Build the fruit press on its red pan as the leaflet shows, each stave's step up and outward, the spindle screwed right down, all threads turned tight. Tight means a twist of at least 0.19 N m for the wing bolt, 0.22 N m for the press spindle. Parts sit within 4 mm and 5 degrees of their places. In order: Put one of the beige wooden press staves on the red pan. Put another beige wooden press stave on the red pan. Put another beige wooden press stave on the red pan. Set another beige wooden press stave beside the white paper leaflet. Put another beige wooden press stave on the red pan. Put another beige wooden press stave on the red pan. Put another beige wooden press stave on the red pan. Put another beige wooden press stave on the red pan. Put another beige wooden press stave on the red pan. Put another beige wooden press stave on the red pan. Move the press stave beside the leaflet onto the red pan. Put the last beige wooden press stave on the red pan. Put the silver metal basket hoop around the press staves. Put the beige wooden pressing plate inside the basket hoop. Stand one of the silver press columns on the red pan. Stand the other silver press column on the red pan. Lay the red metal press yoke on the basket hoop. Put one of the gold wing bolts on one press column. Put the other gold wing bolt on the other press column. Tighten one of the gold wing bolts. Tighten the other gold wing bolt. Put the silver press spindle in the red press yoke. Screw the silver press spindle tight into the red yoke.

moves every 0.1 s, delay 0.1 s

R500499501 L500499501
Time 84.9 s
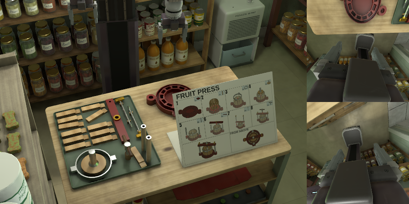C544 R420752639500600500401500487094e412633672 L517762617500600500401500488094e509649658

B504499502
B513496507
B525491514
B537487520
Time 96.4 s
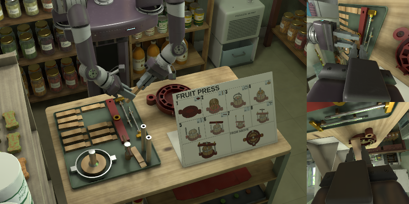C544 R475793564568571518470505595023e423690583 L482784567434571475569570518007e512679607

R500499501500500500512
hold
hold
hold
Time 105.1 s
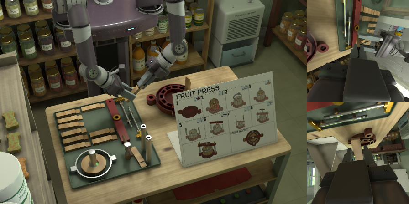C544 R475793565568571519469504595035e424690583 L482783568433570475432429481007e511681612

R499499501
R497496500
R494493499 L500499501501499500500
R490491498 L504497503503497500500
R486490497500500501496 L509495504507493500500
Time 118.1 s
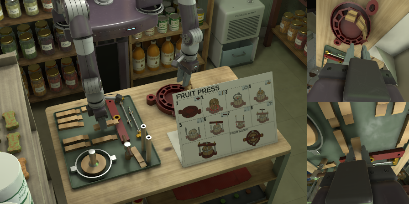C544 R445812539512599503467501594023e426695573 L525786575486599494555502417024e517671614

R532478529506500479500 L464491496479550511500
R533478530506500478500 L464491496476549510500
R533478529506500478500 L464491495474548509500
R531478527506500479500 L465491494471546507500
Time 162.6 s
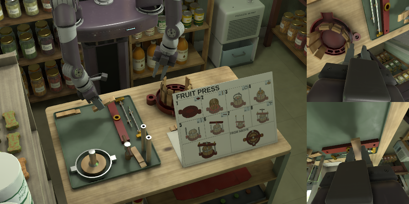C544 R444804560540591512467502594023e415687581 L500784583468594488406470516024e510666616

R557480510505500481500 L481487477502479527500
R548483509504500483500 L484489482503484523500
R534487507503501487500 L488492488503489517500
R521491504502501492500 L492495493502493511500
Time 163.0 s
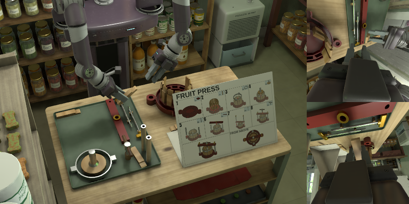C544 R469796564563576517468505595023e422689583 L492779572440577477423437488024e515672613

R510495502501500496500 L496497498501496506500
R503498502
hold
hold
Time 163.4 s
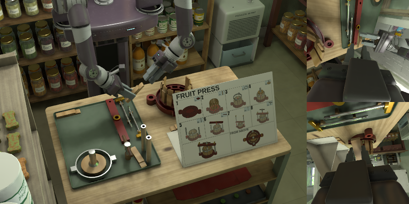C544 R475794565568571518469505595023e423690583 L490777570434571475431430481024e517674611

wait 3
R499500500 L499499501
hold
R499499501
hold
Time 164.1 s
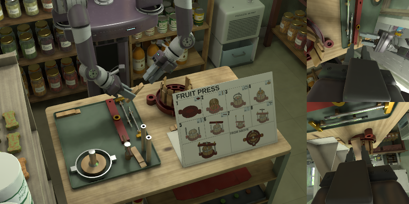C544 R475794565568571518469505595023e423690583 L490777570434571475431430481024e517674611

hold
L495503500
L490507498
L487510497
L486511497
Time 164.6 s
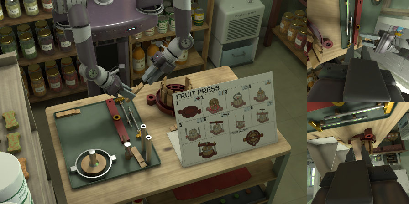C544 R475794565568571518469505595023e423690583 L488779570434571475432430481024e516675610

L487510497500500501500
L490507498
L495503500
L498501501499500500476
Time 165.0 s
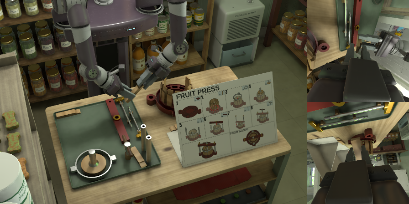C544 R474794565568571518469505595023e423690583 L482783568433570475432429481024e513679607

hold
L500499501
hold
R499499501500500500511
hold
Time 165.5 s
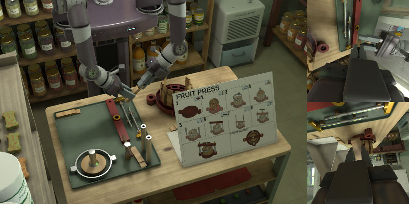C544 R475794565568571519469505595023e423690583 L482784568433570475432429482007e513679606

hold
hold
hold
R497496500
R493493499 L500498501
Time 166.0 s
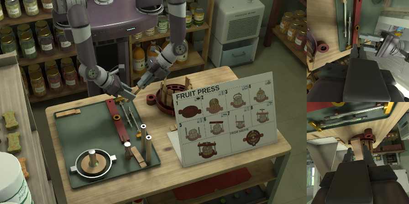C544 R474794565568571519469505595034e423690583 L482784568433570475432429482007e513679606

R488490498 L504494504499502498500
R483489497500500502497 L509488508497505494500
R476495498500500505500 L517479517494513486500
R471503499500499508500 L525472525490522478500
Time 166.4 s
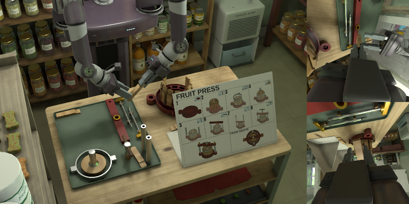C544 R470790563567572519469505595034e420687583 L484781569435572475429431485007e513676609

R463511501500498512500 L532469532489532471500
R456515500500498516500 L536470536490539468500
R452517499499499518500 L539476538493543467500
R449519499499498518500 L539482538496544468500
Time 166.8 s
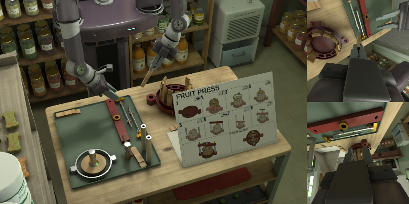C544 R454794563555581520467499594031e415684582 L497769582458589485412464529007e509659625

R448519499500498518500 L536488534500540473500
R448518499500498519500 L530495528503534478500
R449518499499498519500 L522505520503525484500
R449517499499498519500 L514514513503517489500
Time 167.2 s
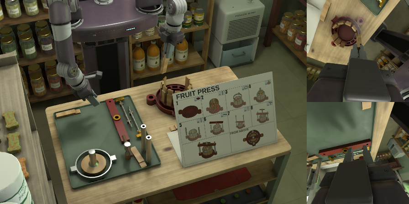C544 R432802562532592521466491593031e410685579 L512764596490599497435496576007e504651636

R450516499499498518500 L507528508502509494500
R453515499499498517500 L502539504e511520467
R460513499500499515500 L498542501500501499500
R468510499500499513500 L496539500
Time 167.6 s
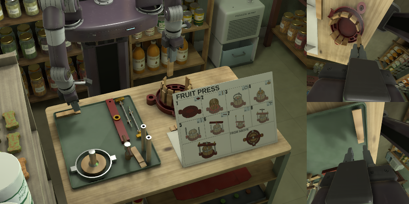C544 R411809562508598521466483593031e405687576 L516775599500600500448500585007e506656628

R477507500499499509500 L495530499
R485504501499499506500 L495519499
R492502502 L496509500
hold
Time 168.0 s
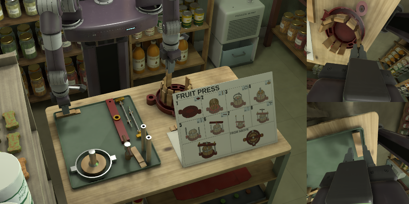C544 R401812561495598520468479592031e403690574 L514789598501600501448500586007e508665617

R500499501500500501500
hold
hold
hold
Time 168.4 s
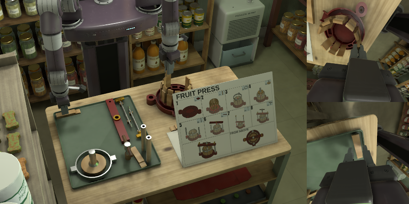C544 R400812562493598520468478592031e403690574 L514789598501600500448500586007e508665616

hold
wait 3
R500505502 L502503502
R500511503 L503506502499500500500
R499514503499500500500 L502509502
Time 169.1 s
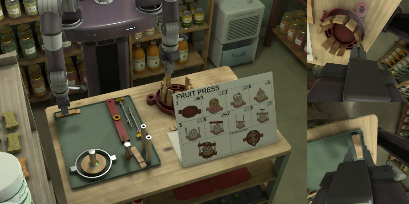C544 R400813562493598521468478592031e403691573 L514790598501600500448500586007e508666616

R499514503 L501511502
R499512504 L500513502
R499509503 L500512501
R500505502 L500507501
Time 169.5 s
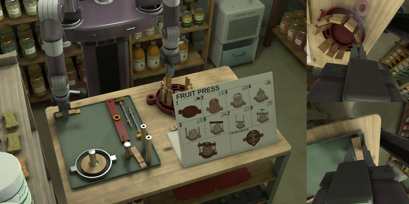C544 R400820563493598520468479592031e403696572 L515795598501600499448501586007e510670613

R500501501500500500469 L500501501500500500513
hold
hold
hold
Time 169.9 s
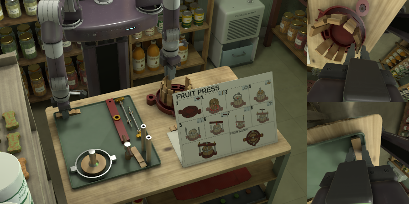C544 R400821563493598520468479592024e403697571 L515797598501600500448501586020e510671612

R500498501 L500499501
R500492501 L500494501
R502486501 L500488501500500501504
R509482502500500497500 L499481500500499501500
R520481503500500493500 L498478499499497502500
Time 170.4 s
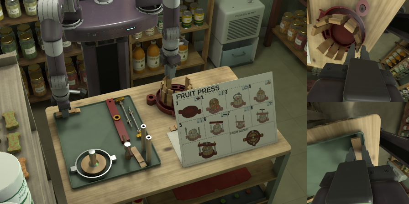C544 R400818563493598520468479592024e403694572 L514794598500600500448500586021e510669613

R536482502500501488500 L495481495498493505500
R551483502500502484500 L491488490498488509500
R562482502500502480500 L485492484498481514500
R567481502501502478500 L480492478497475518500
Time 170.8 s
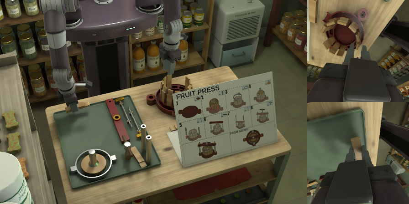C544 R414811564508598520466484593024e407688575 L512787595493600497440498580024e509664618

R568480502501503477500 L475489473498470523500
R568479502501503476500 L473488470500467527500
R568478502500503476500 L472487468503466529500
R566478501500502477500 L473487469506468530500
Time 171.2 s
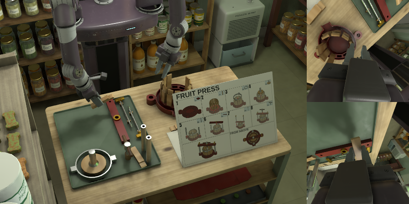C544 R442803564538590520466494594024e415686579 L502783585466593488416476549024e512666618

R560479501500502479500 L476488473507473528500
R551482501501502482500 L481490478507479523500
R536486501501502486500 L486492485505485517500
R523491501500501491500 L490494491503491512500
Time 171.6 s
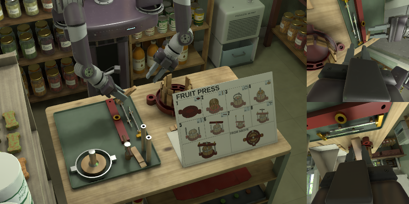C544 R468795564562576519468503595024e421688582 L492778573440577477420441511024e516672614

R511495502 L495497497502496506500
R503498502500500498500 L498499500501498502500
R500499501
hold
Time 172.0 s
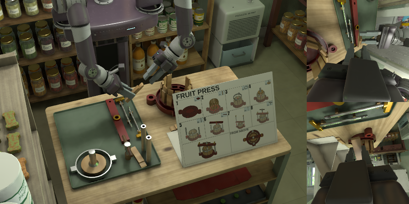C544 R474793565568571518469505595024e423689583 L490777570434571474426432502024e517674612

hold
hold
L495503500
L490507498
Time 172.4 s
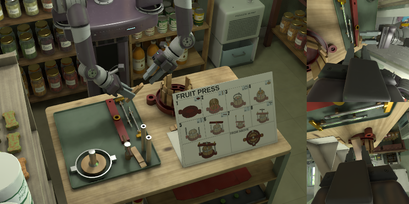C544 R474793564568570518469505595024e423689582 L490777570434571474427432502024e517674612

L485511496499500501500
L483513495
L486512495
L490508497
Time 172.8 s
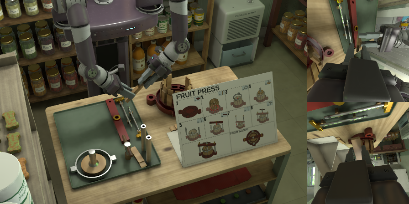C544 R474793564568571518469505595024e423689582 L483783568433570474427431502024e514678609

L495504499
L498501501500500500476
hold
hold
